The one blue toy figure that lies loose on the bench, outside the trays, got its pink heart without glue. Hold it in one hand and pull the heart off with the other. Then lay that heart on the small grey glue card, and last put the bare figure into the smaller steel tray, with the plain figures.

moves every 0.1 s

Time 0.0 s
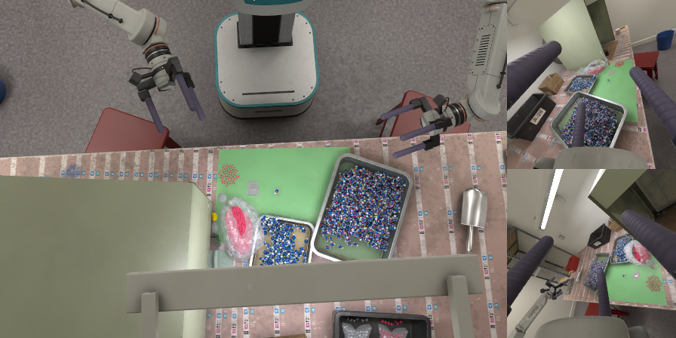C579 R461746325541507409409510460116e365769446 L596778323406507467469522592116e665748440

R500499501500500500493 L500499501500500500493
R504504502500499501500 L493503500500499498500
R510511502500497502481 L481510497501497496482
R516519502500495502500 L469518495502494493500
R522526503500494503488 L461524493503493490489
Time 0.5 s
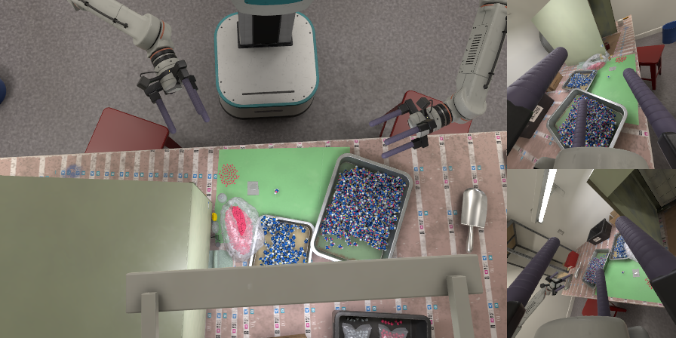C579 R467753325545508411411508456092e365770444 L587784321409515462465523591092e664746439

R526530504500493504500 L458526492503492489500
R526531503500493504487 L458528491503491489488
R527531503499492504500 L458528491503491489500
R528531504499492504487 L458528491503492489488
R528531504500492505500 L459528491503492489500
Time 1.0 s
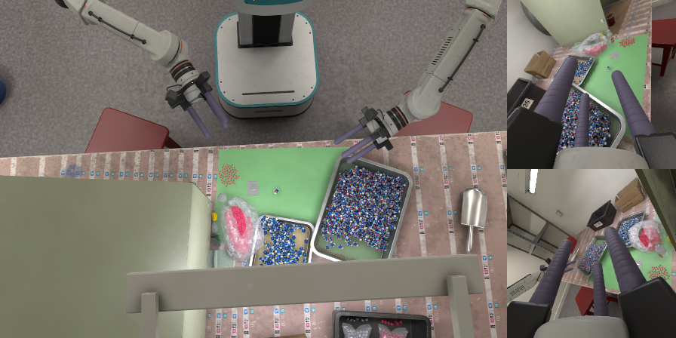C579 R482770327556512418418500443059e366771437 L564799316420535450457525587062e657737429

R527531504500492505488 L460530491503491490489
R527532504500492504500 L460530490503491490500
R528531504499493504487 L461530490503492489488
R527531504499493504500 L462530489503492489500
R527531504499492503495 L462531488503491489494
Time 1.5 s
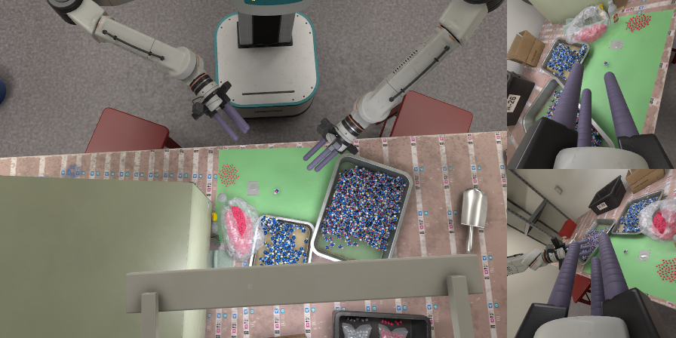C579 R497788328566516427427493432031e369775425 L542816309437552442450529581035e644735410

R527531504499492503500e510515477 L463533487503491489500
R527531504499492504500e510515477 L465534487503492490500
R525529504499493504500e510515479 L470533486502492490500
R523525504499493503500 L474533485502492490500
R518519503499495502500 L480528486502493492500
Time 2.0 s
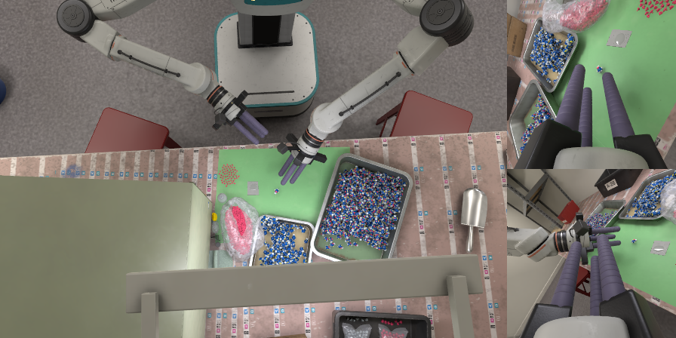C579 R510804329575519436437488423030e375783414 L526835301458566438445535575033e621736388

R513514503499496502500 L488522489502495495500
R508508503 L495513494501497497500
R504503502
hold
R501498501
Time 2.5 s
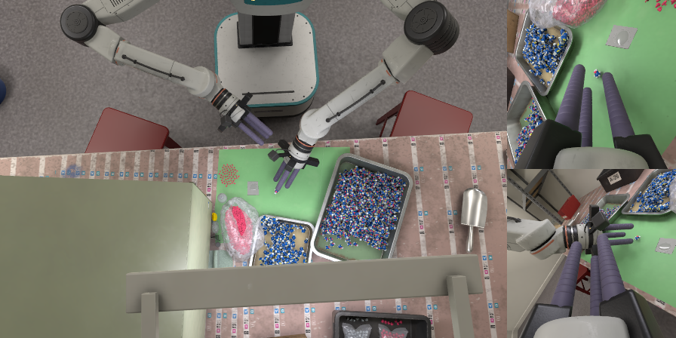C579 R513807330576519438439487422030e376785411 L523840299463568437443536574033e612737383

hold
hold
hold
R501498502 L501498501
hold
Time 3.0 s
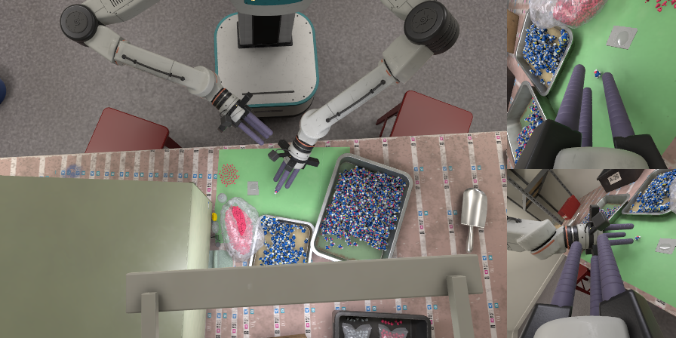C579 R513807330576519438439487422030e376785411 L523840299463568437443536574033e612737383

hold
L501501500
L498507496
L494514492500499500497
L493515492
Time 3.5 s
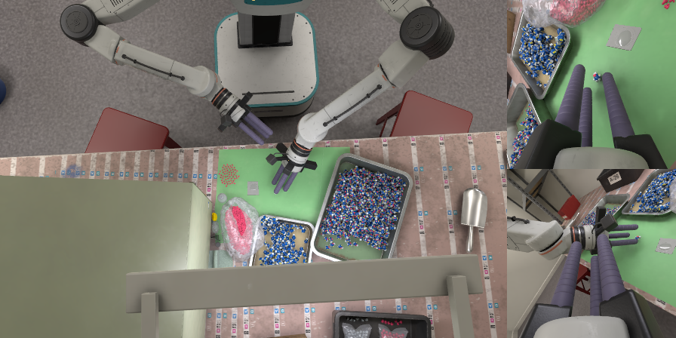C579 R513807330576519438439487422030e376785411 L522844296463568437443536573033e610740381

L495511493
L498507495
L499505498
L500501499
L500499500e496500499
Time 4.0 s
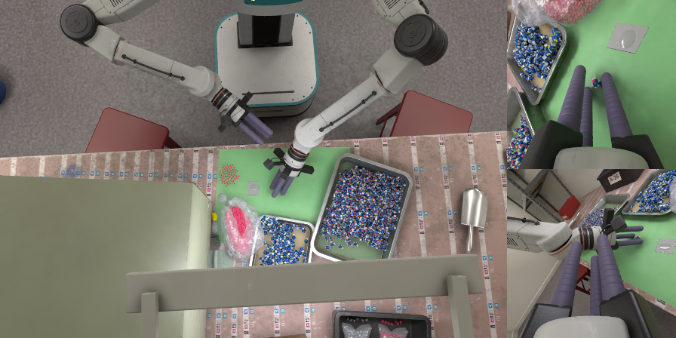C579 R513807330576519438439487422030e376785411 L520848294463568437443536573030e608744379

R501499501 Le496500499
L501499501499500500492
hold
hold
hold
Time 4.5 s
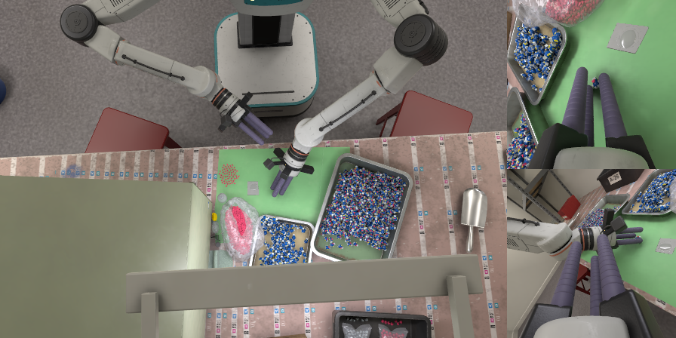C579 R513807330576519438439487422030e376785411 L520848294463568437443537573022e608744379

L500500501500500500495
hold
hold
hold
hold
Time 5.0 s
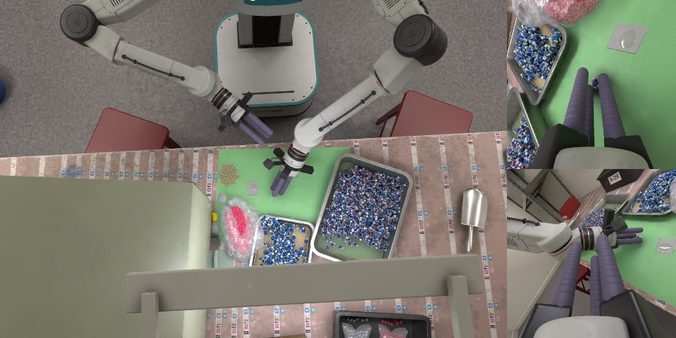C579 R513807330576519438439487422030e376785411 L520848294463568437443537573020e607744379

hold
hold
hold
R501502501 L500491503503499506500
R501505501 L500483505506498511500
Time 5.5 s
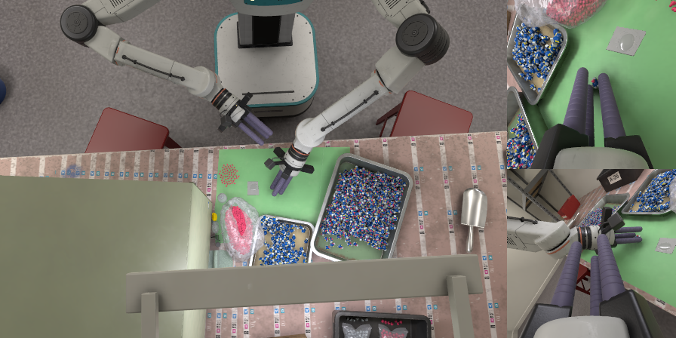C579 R513808330576519438439487422030e376785411 L520846294460568438440531573020e609744379

R502506501 L501477507508498513500
R502506500 L500476510509498515500
R502507499 L500477512510498515500
R503508499 L501478514511498515500
R504508498 L502478515511498514500
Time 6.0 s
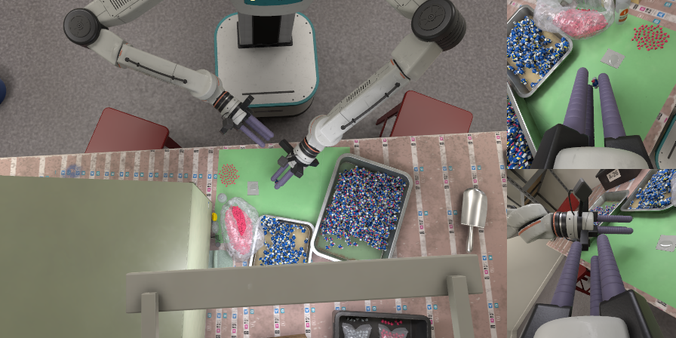C579 R514812329576519438439487422030e377788410 L520834300444565448432500573020e616737385

R505507497 L502479516511499514500
R506505497 L502480517512499513500
R506504497 L502481518512498513500
R505503497 L502481519513498512500
R505502497 L503482520514499512500
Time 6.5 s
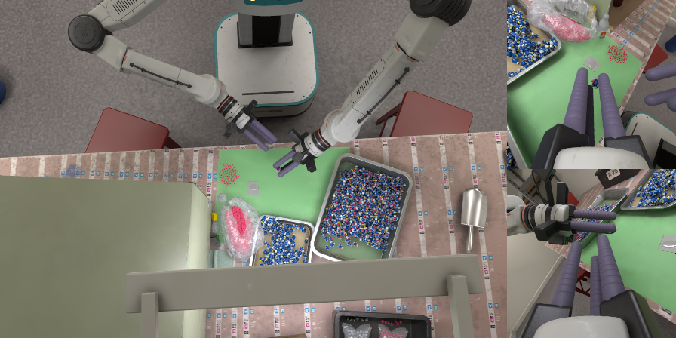C579 R517815327576519438439487422030e380791407 L521823309430560460433467567020e611720393

R505501498 L503481519514500512500
R505501498 L503482520513500512500
R504501498 L503484519513500510500
R503500498 L503486516511500509500
R502499500 L501491510507500505500
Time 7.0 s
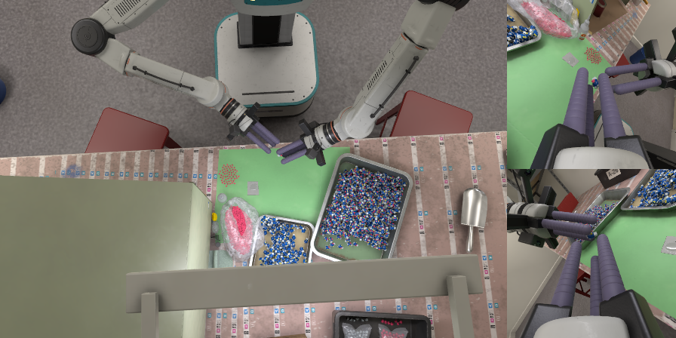C579 R519816325576519438439487422030e381792405 L523815318420553473442441556020e611714398

hold
hold
hold
hold
R506501496500500499500
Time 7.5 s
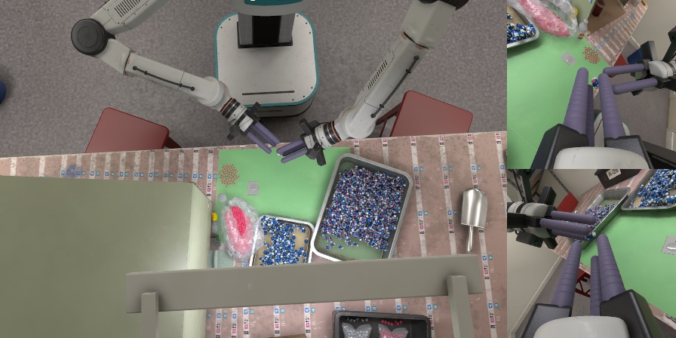C579 R519816325576519438439487422030e382792405 L523814318420553473442440555020e610713398

R512502491501501499500
R512502491501501499500
R509501494
R506500497
R504499498
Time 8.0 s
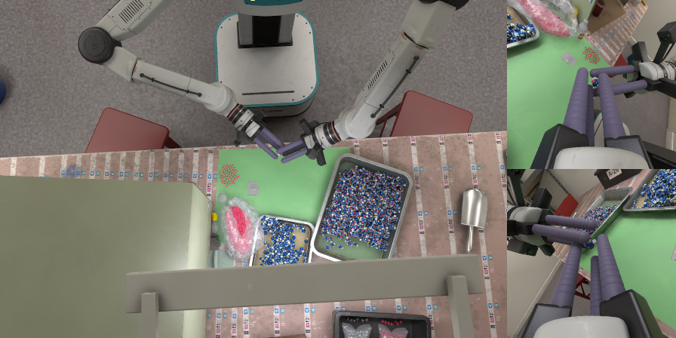C579 R524817321576519437439488422030e386795400 L523814318420553473442440555020e611713398

R502500499
hold
hold
R501498501500500500495
hold
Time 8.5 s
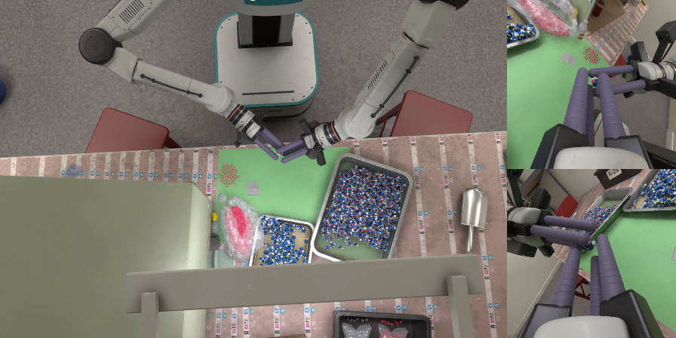C579 R525817321576519437438488422027e387795399 L523814318420553473442440555020e611713398

hold
hold
R500499502500500500490
R500499502500500500490
hold
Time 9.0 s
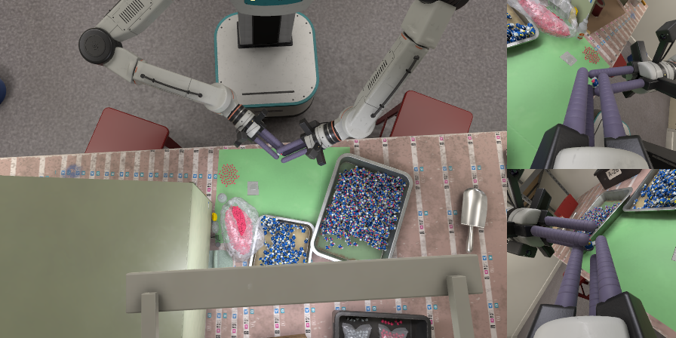C579 R525817321576519437438489422024e386795399 L523814318420553474442440555020e611713398

hold
L501499499500501500510
L501499498500502499505
L501498498
L500498498500500500494
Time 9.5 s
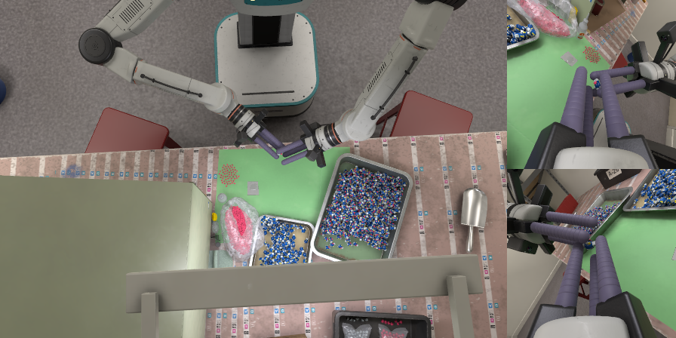C579 R525817321576519437438489422024e386795399 L523814317420554475442441556023e609713398

L500498497
L500499497
hold
hold
hold
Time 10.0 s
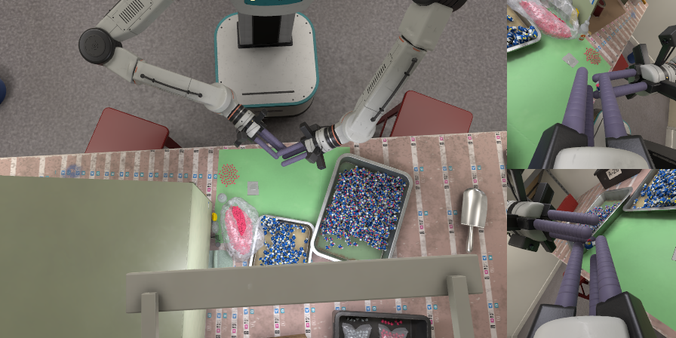C579 R524817321576519437438489422024e386795399 L523814316420554475442440556022e608714397

hold
R497502496500500507500e500488495 L504496498501497501500
R493504491500499513500e502475490 L507495496503494502503
R492505489501498517500e502468488 L506499493504492502500
R491506489501497518500e503466488 L502505489505491503504
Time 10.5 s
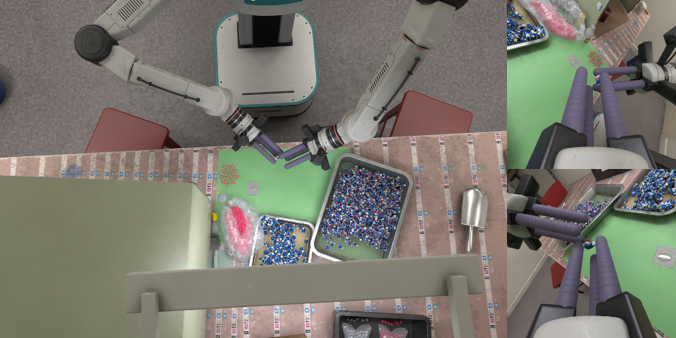C579 R522819317572533439443477421024e387787396 L525814313421553470439436547026e610713398

R490506489501497519500e505468488 L498508487506490503500
R489506488502496519500e508472488 L497510488506489503500
R489506489502495519500e509473488 L495510489506489504500
R490506490502495519500e512470487 L494510489505489505503
R490506490502494519500e515469486 L494511489505489504500
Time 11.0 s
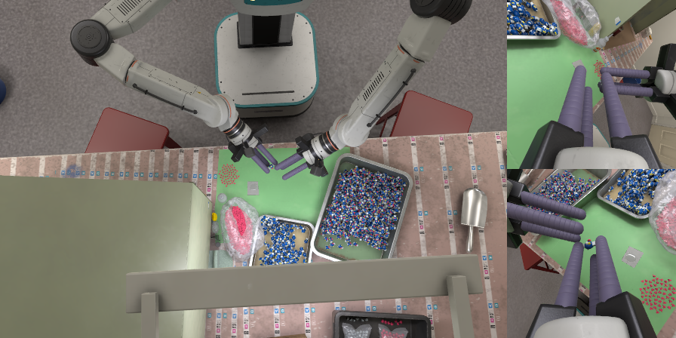C579 R516823310561558446461462416024e390771390 L522820306424551461437427527029e611720393

R489506489503494518500 L494511490505489504500
R489506489503493518500 L493510490505489505500
R489507490503492518500 L493511491505489506503
R490507491503493517500 L494510491504490505500
R491506492504493515500 L495509493504491505500
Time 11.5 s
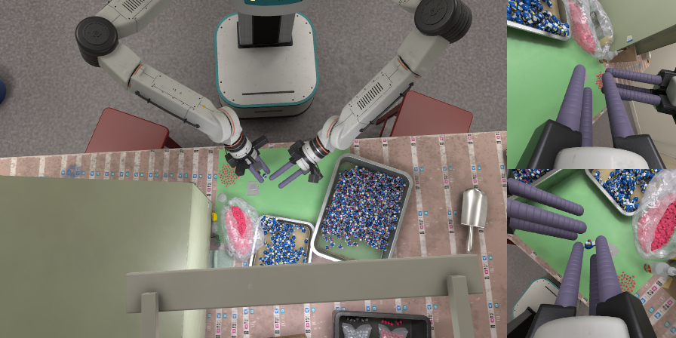C579 R510827304545578457486459410024e399757384 L518826300428549451440420507032e617732388

R491506492504493514500 L494509494504491505500
R490507492504492514500 L493510493504491505500e481502490
R489508492504492515500 L492509491504490505503
R489508492505491515500 L492510490504489506500
R490510492506490515500 L494510491504489507500
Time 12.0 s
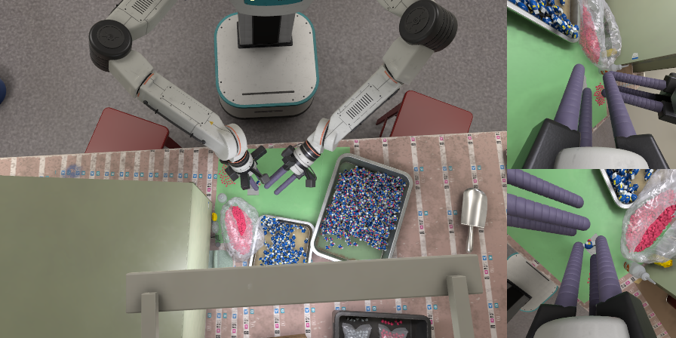C579 R504832299528591471511467406024e410751378 L514832295433546442450414490035e609734383

R491510492506490515500 L494511491505490507500
R491511493506490515500 L493511491504490507500
R491512494507490515500 L493510491504490507500
R491513495508489514500 L493510491504490507504
R493513497508489513500 L493509491503491507500
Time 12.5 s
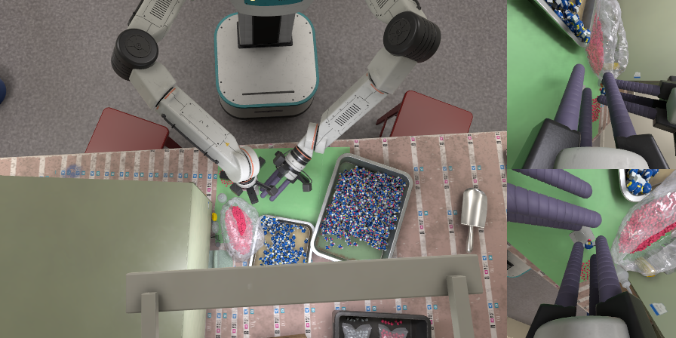C579 R499839295507599488537486408024e426748371 L510839290438543434465410475038e600739378

R494515498508489513500 L494508492503492506500
R495515500509489513500 L495507495503493505500
R496514502509490512500 L497504496502495504500
R498507502505494507500 L498501498500497502500
R499501501 L499499501
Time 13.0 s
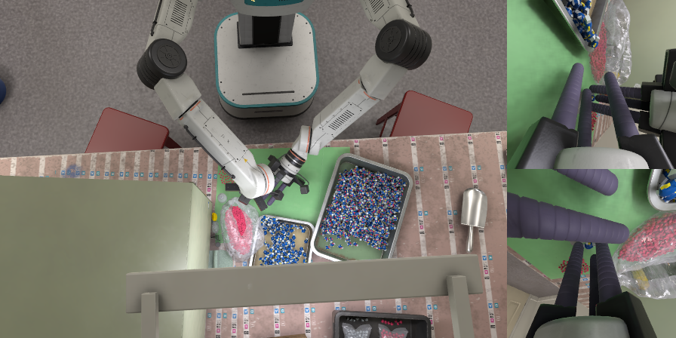C579 R497846295489599501552506415024e443751366 L508842287442540430474409469039e596743376

R499498501500500500500 L499498502500500500500
hold
hold
hold
R501504501501499500500 L497502500
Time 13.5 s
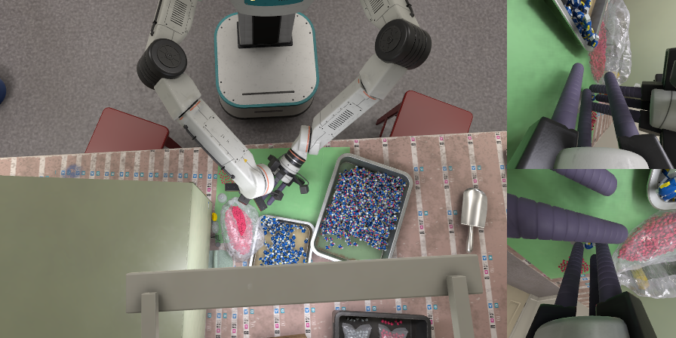C579 R497846295489599501552507415024e443751366 L508842287442541430474409469039e596743376

R501508500 L494506499
R500508500 L494507499
R499504500 L496505500
L497502503
L498500503
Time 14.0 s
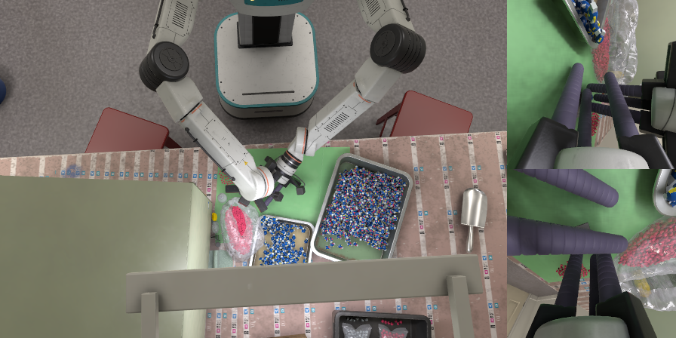C579 R497849294489599502552507415024e444753365 L506845286442541430474409469039e593745374

L499499503
L500499503
L500499504
L500498504
R500499501500500500500 L501497502
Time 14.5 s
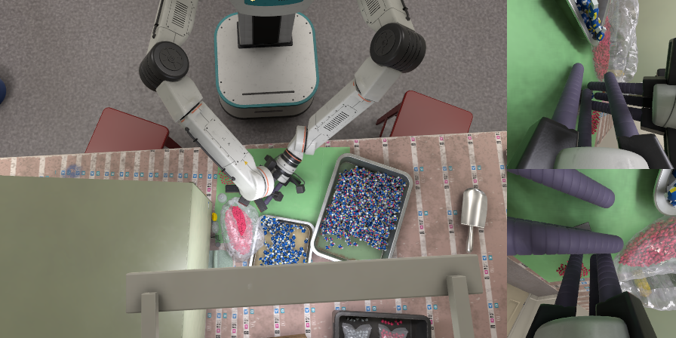C579 R497849294489599502552508415024e444753365 L506845287442541430474409469039e593745374

L501496500
L501497499
L499499498
L498501500
L497502502
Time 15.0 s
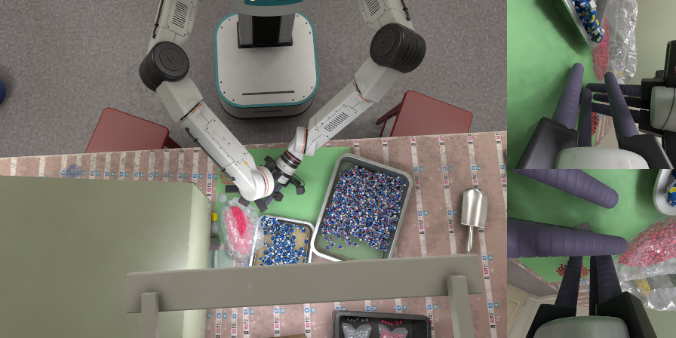C579 R497849294489599502552508415024e444753365 L505845287442541430474409469039e593745374

hold
R500498501 L500501502
R500497501
R498496500 L501499501
R496494500 L502495500
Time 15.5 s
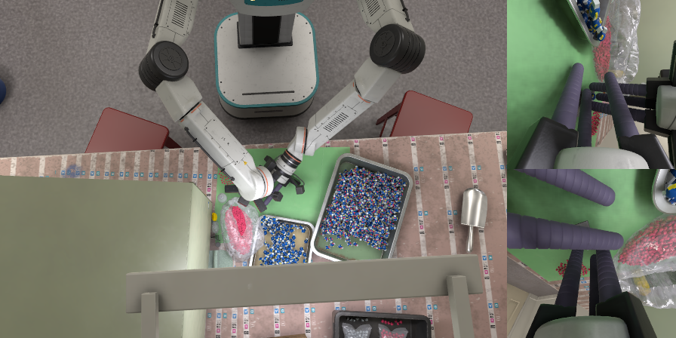C579 R496848294489599502552508415024e444753365 L506845287442541430474409469039e593746374

R494492501 L502491500
R494488503 L503486502
R495484504 L506483504
R495481505 L510482507
R496482506 L514482511
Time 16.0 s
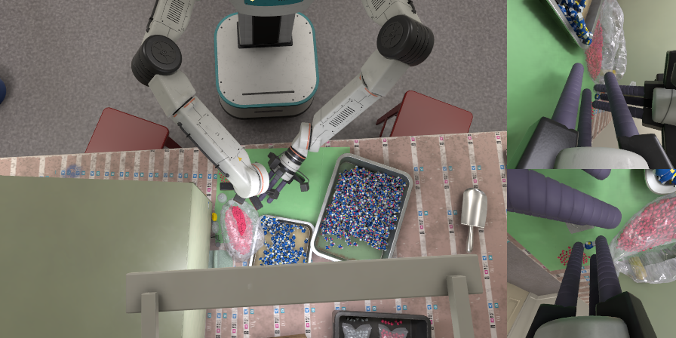C579 R493841295489599502552507415024e440748367 L509838289442541430474409469039e596740377

R498489505 L521481514
L529481515
L531485514e527488514
L528489511
L516494507
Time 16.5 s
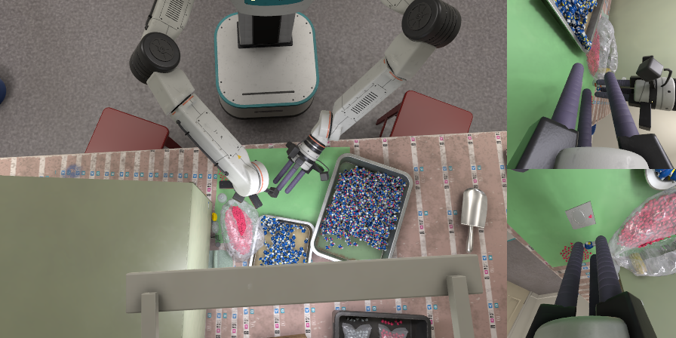C579 R493839296489599502552508415024e439747367 L523830295442541430474409469039e609732385

hold
hold
hold
hold
R500498501
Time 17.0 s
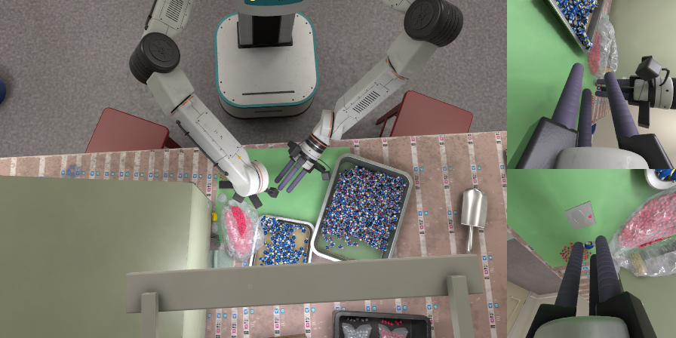C579 R493839296489599502552508415024e439747367 L524830296442541430474409469039e611731385

hold
R499498501
hold
hold
hold
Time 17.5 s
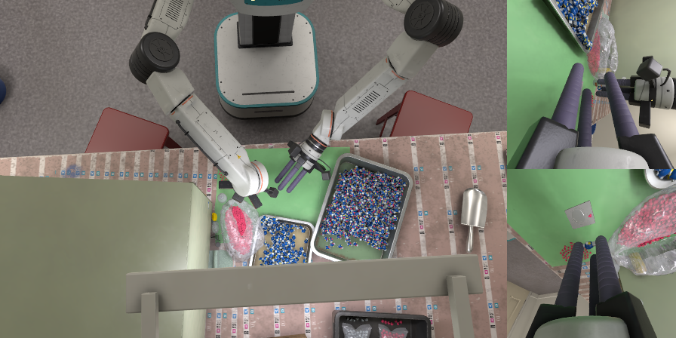C579 R493839296489599502552508415024e439746368 L524830296442541430474409469039e611731385

R506493498498493499500 L507490502500500500503
R513487494495485497500 L515480504500500500507
R516485493493483497500 L524472506
R516487492493483498500 L529470507500500500508
R516488490493483498500 L534471508
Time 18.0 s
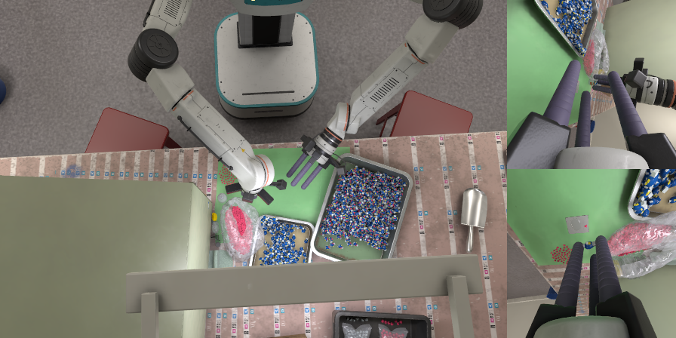C579 R500833292494599490573498432024e439744368 L535818298442541430474409469051e620726394

R516489488493483499500 L537474508500500500504
R516491488493483499500 L539477508
R517493488493483500500 L540479507500500500503
R517494487492483500500 L538483507
R517494487492483500500 L534486507
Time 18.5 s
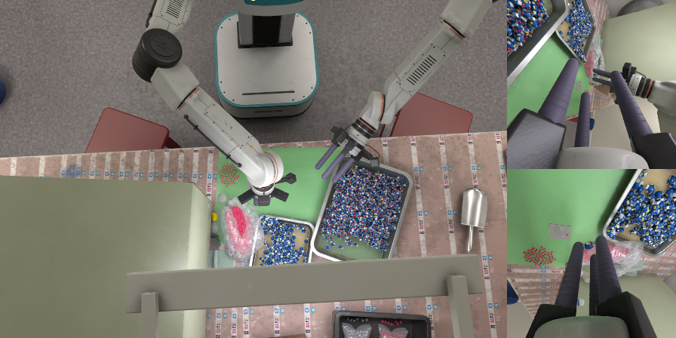C579 R509829285500597476591490460024e441744368 L557807302442541429474409468058e642728412

R516495487492484501500 L526490506
R516496486492484501500 L518492504
R516498486492484502500 L509496502
R515499486491484502500 L501498501500500500503
R515499486491484502500
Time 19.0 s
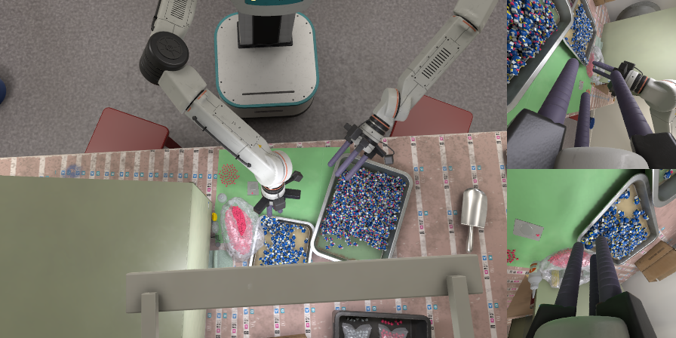C579 R519828277506593463599490491024e445745367 L564805303442541430474409468058e652735420

R515500486491484503500
R515501486490484504500
R516502486490485504500
R515503486490485504500
R514505486490485505500
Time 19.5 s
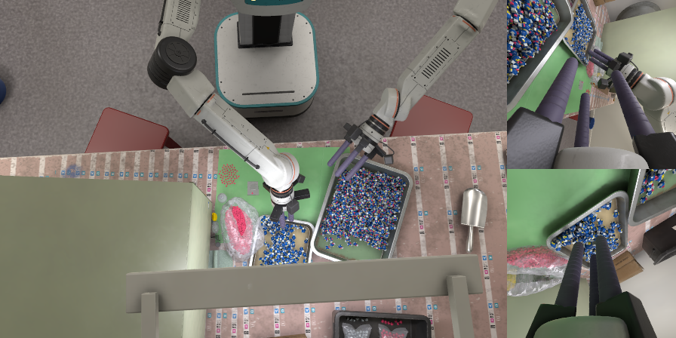C579 R528830268512586450598500522024e450749365 L564805303442541430475409468061e651735420

R513505486490486505500
R513506487490486505500
R513508488490486506500
R512509488489486506500
R511510488489486507500
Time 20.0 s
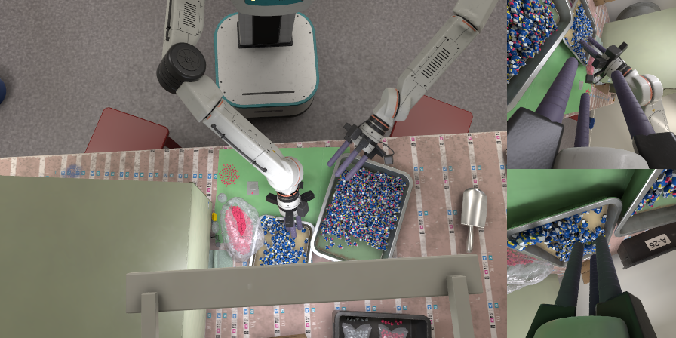C579 R535835260517577438587517546024e455754364 L564805303442541430475409468061e651735420

R511512489489487507500
R509512489489488507500
R508513491489488507500
R507514493492491506500
R505514493495495503500
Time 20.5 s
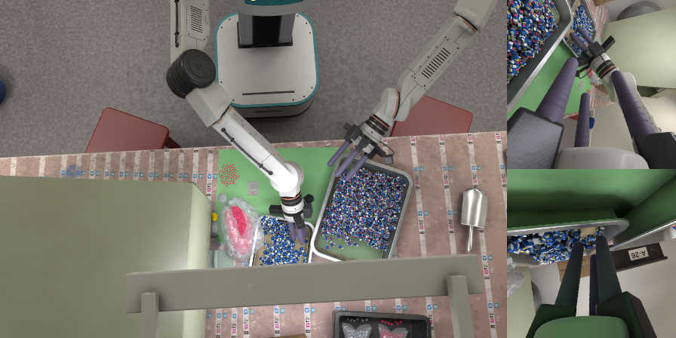C579 R540843255522568430573536558024e460760363 L564805303442541430474409468061e651735420

R503512496
R501508498
R500504500
hold
hold
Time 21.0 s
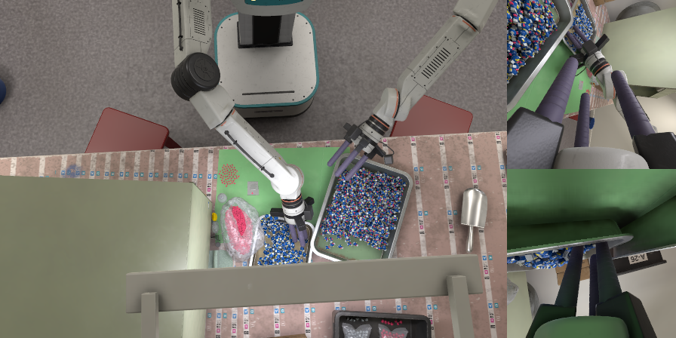C579 R541846253522567429573537558024e463764363 L564805303442541430474409468061e651735420

L499499501
hold
L498499501
L497499502
L497498502
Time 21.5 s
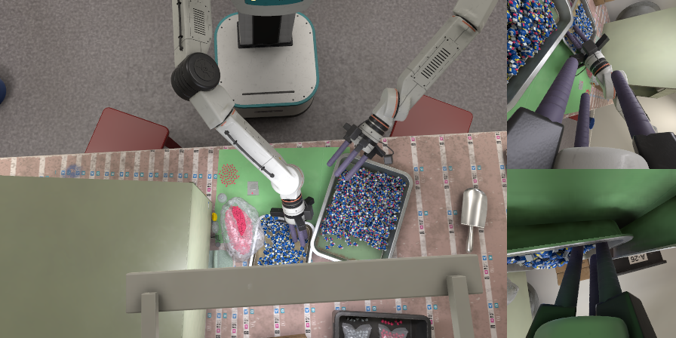C579 R541846253522567429573537558024e463764363 L563805303442541430475409468061e651734420

hold
L498499501
hold
hold
R499499501500500500510
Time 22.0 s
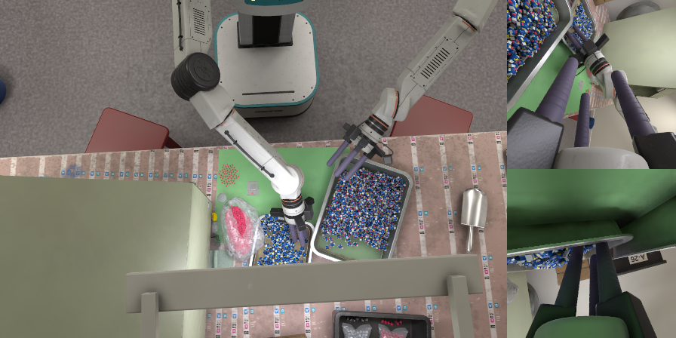C579 R541846253522567429573537558024e463764363 L563805303442541430475409468061e651734420

R499498501500500500508
hold
R499498501
R499498500
R500496500
